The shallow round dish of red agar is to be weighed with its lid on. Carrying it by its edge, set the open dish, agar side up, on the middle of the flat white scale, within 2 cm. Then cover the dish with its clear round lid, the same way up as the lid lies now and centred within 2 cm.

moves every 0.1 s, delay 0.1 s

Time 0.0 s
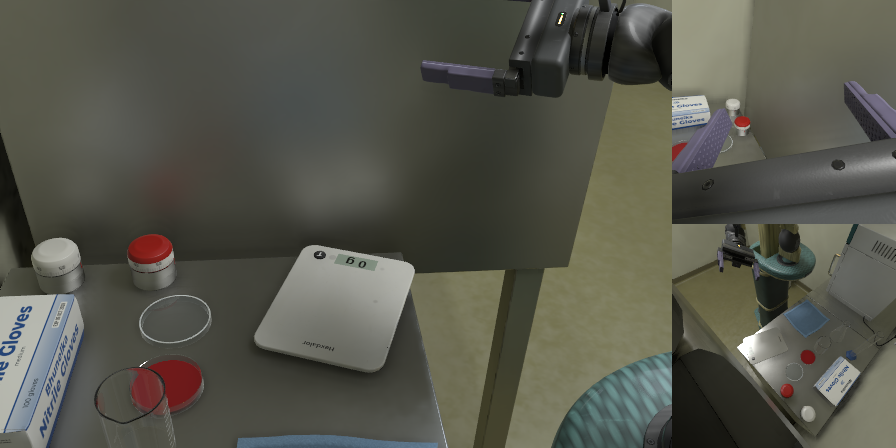C535 R528562426411508545538456582109e570490361

hold
R497503499
R492507498
R483515496499498499500
R473524494497495498500
R467530492495492497500
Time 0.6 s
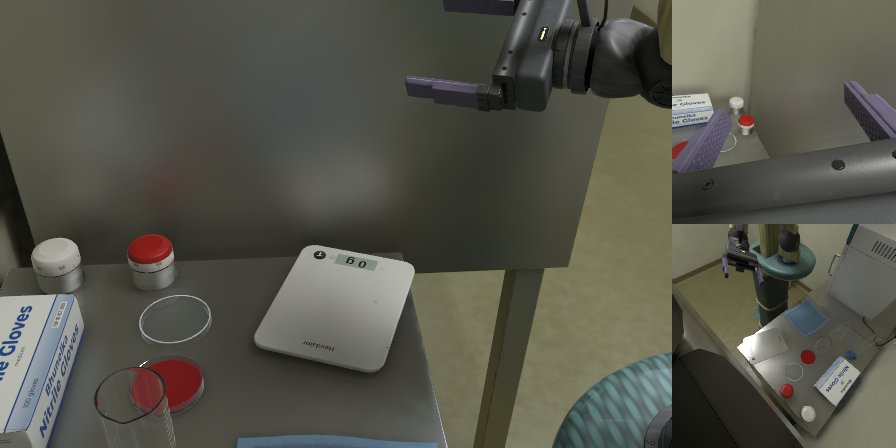C535 R523567425410509543535457583109e568491364

R465533490493488495500
R465533488492486494500
R467531488492485493500
R468530488492485492500
R470530489493485491490
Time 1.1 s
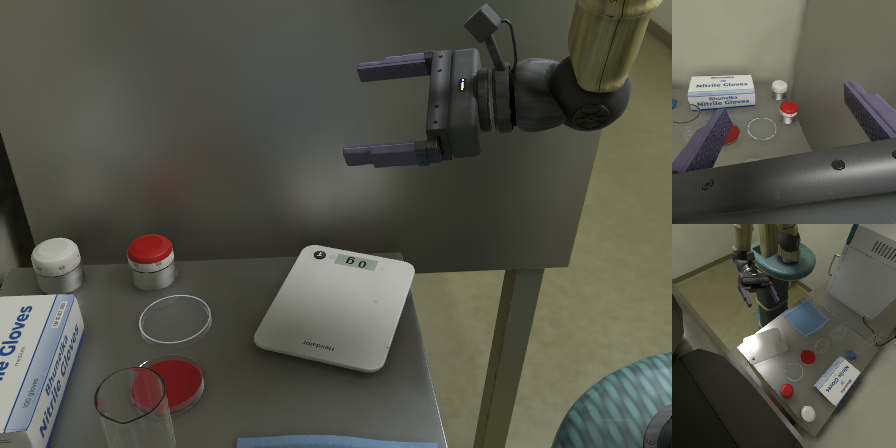C535 R504584419404523518510467594109e558498376

R470530489494485491500
R470530489494485491500
R471531488494485491500
R471531488495485490500
R472530489496485490500
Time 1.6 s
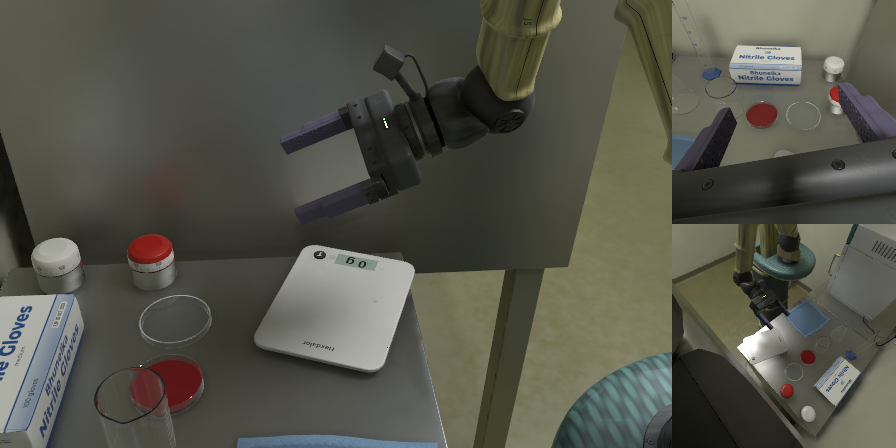C535 R487602413409540487477479595099e546507384

R473530489497485490500
R473531489498485489500
R473531488499485489500
R473532488499486490500
R474533488499486490500
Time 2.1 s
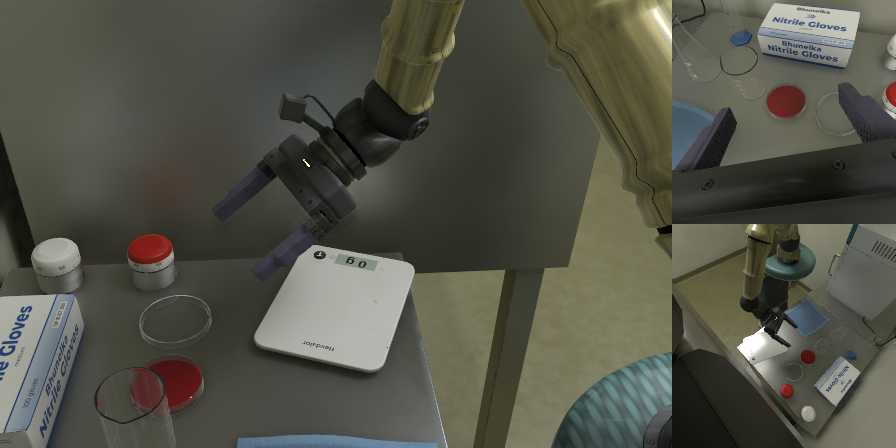C535 R472619407427556461448491585099e531519389

R472535489500487490500
R470538488501489492500
R471539488501493495500
R474536489500497498500
R482529491
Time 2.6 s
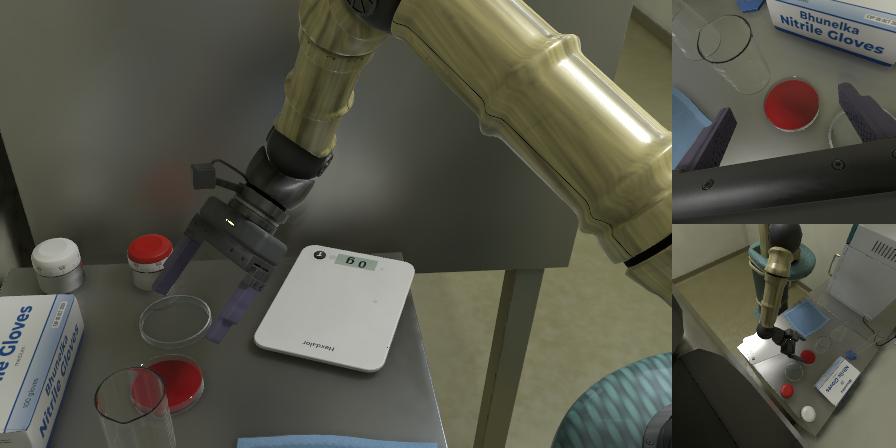C535 R456640400445565448431500573099e514537390

R490520493
R495511496
hold
hold
hold
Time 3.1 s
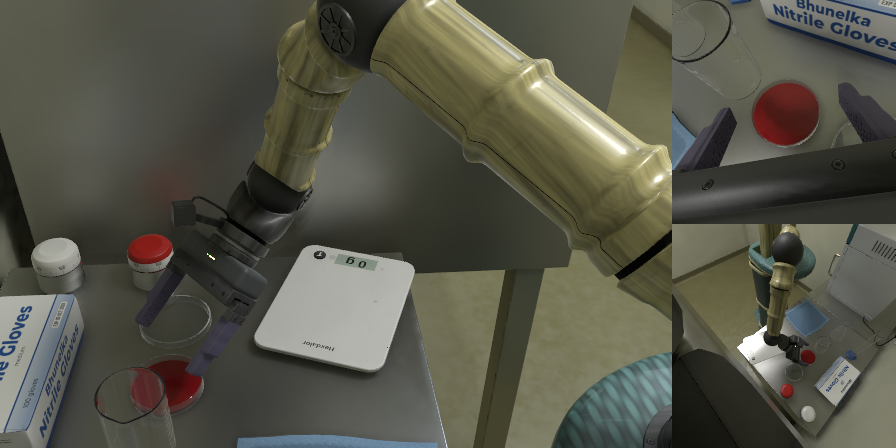C535 R452648398445565448431500573099e509545391

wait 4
R499503497500500500497
R498508494
R496515491500500500497
R495519490
R496519492
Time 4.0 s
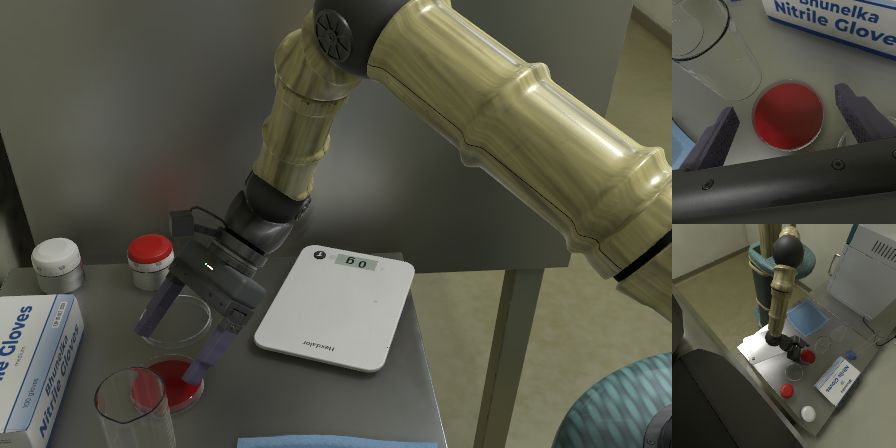C535 R451651396445565448431500573094e508547391

R498516496500500500497
R500512499
R500507501500500500497
R500503501
R501501500500501500497
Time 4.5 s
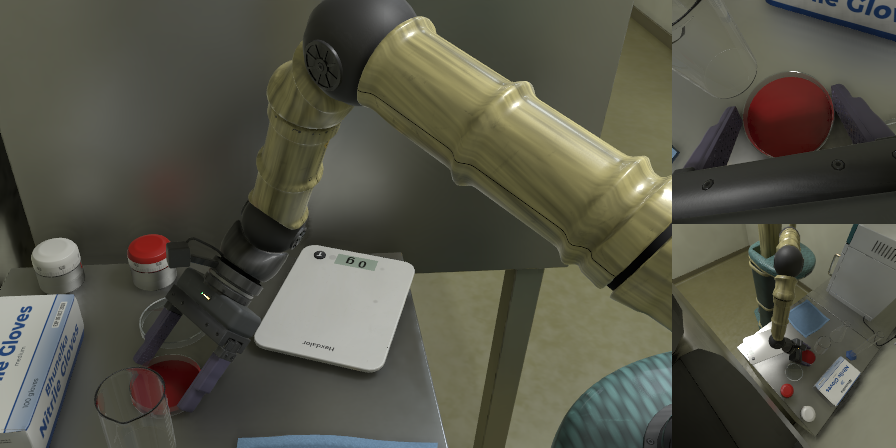C535 R450659393445565448431500572088e506553392

hold
R500500500500500500497
hold
R500500499500500500497
Re497499496
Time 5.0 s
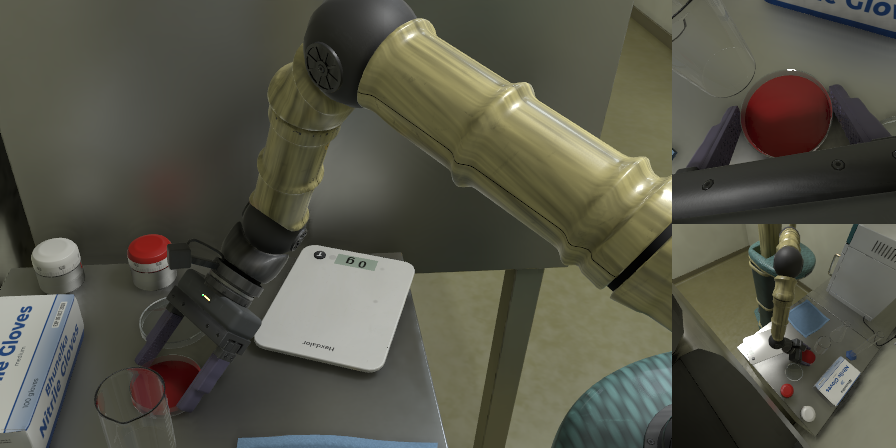C535 R450659394445565448431500573084e506554392

hold
R500500500500500500497
R500499501
R500493501
R502486502
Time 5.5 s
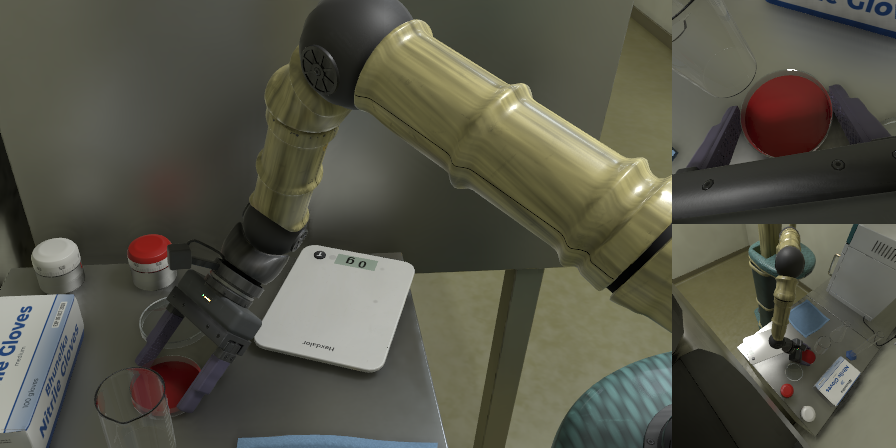C535 R450659393445565448431500573084e505554391

R511481507500502500500
R519479513500505500500
R523484516500510500500
R522490516500515500500
R520495515500517500500
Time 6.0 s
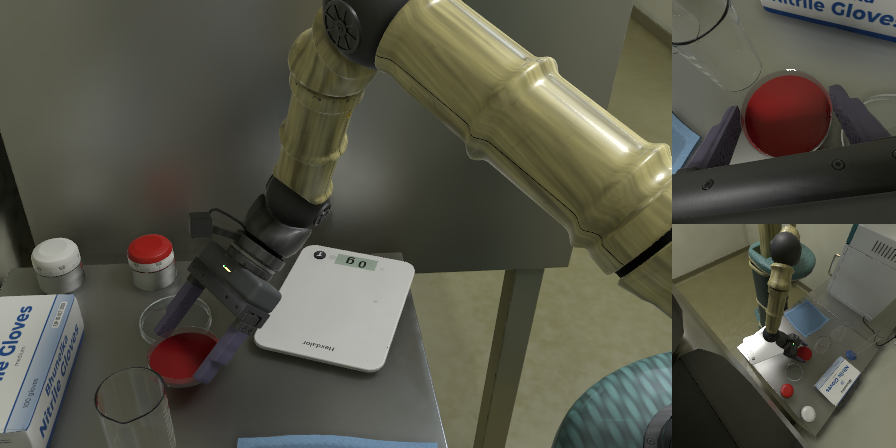C535 R457650398440565453438500579084e511544392

R519497515500517500500
R518498514500517499500
R518498514500517499500
R519499514500517500500
R519499514500517500500
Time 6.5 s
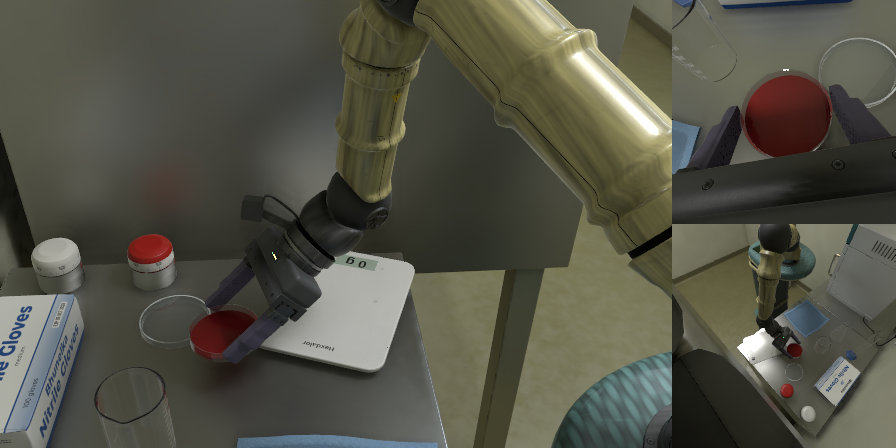C535 R466649405430566473464500593084e520537395

R519499514500517500500
R519499514500517500500
R519500514500517500500
R519500514500517500500
R519499514500517500500
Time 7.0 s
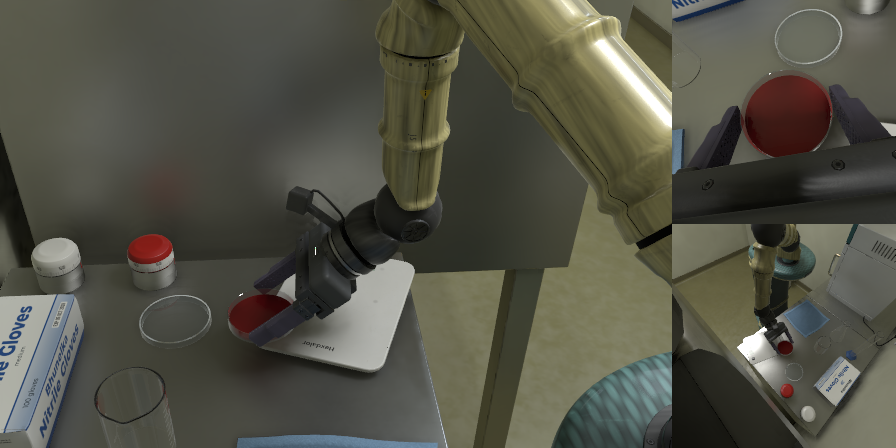C535 R478648414424565499499500600084e525534397

R519499514500517500500
R520499514500517500500
R521499515500517500500
R527500519500515499500
R531502521500512500500
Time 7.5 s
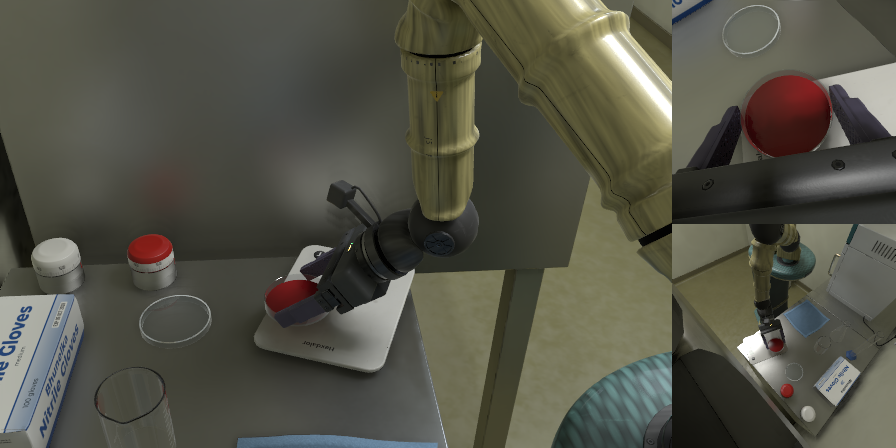C535 R488648421427565521528500596084e527532397

R528505519
R521508515500502500500
R511509508
R504509502
R500505500
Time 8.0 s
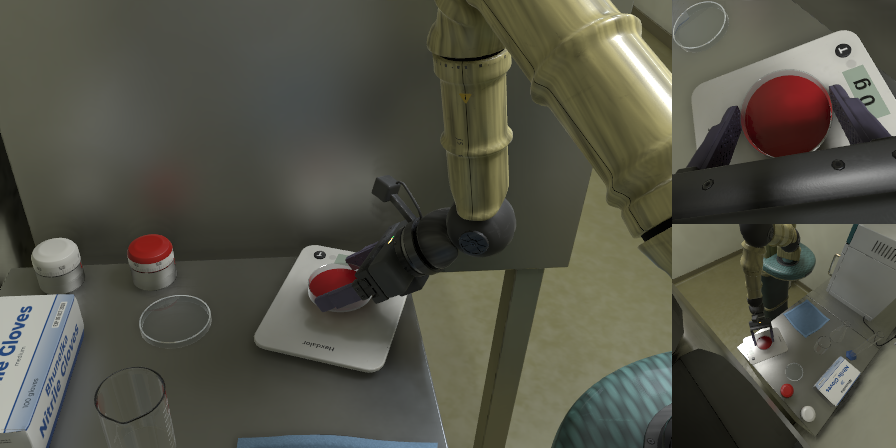C535 R501651430431565532542500591084e532535403

hold
hold
hold
R499502499
R499504498
R499505498
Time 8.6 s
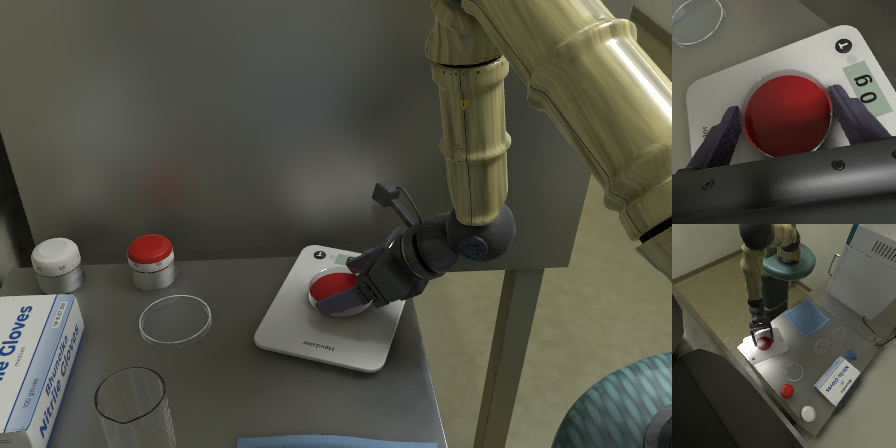C535 R501652431431566532542500591084e531537404

R499503499
R500502500
hold
hold
hold
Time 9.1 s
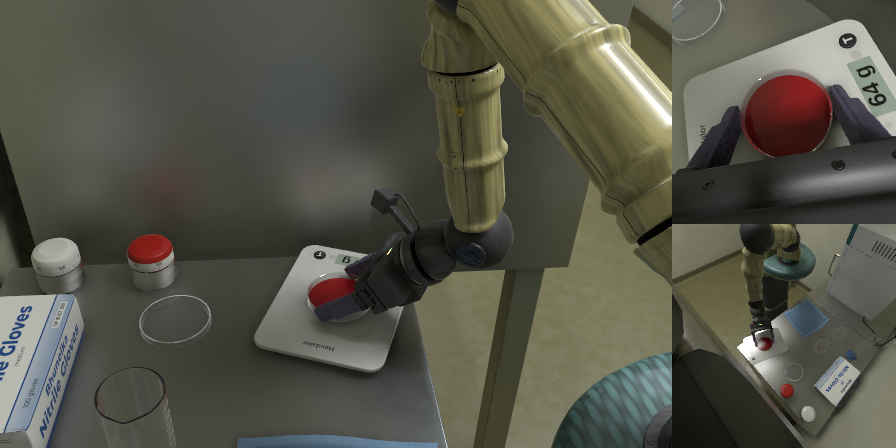C535 R501654430431565532542500591084e531539404

hold
hold
hold
R500501500
hold
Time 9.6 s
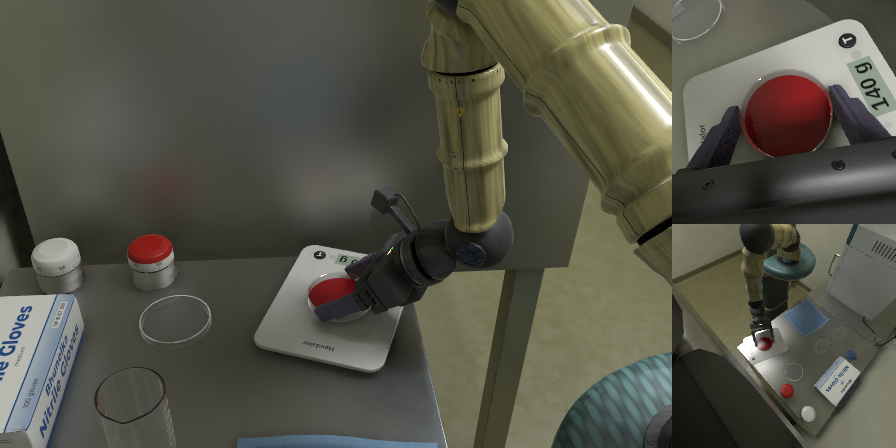C535 R501654430431565532542500591084e531539404

hold
R500501500500500500526
hold
hold
hold
